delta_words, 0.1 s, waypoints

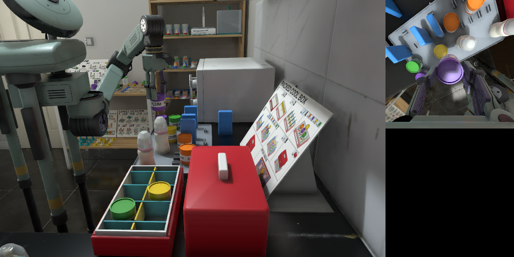R -143 234 1018, 0 100 0, -54 0 -84, 55. Base. Camera 451, -1 35 94, 100 3 0

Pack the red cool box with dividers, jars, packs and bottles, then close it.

R left 5 up 5 near 80 tipnear 1 cw 4 close 9 B500500500
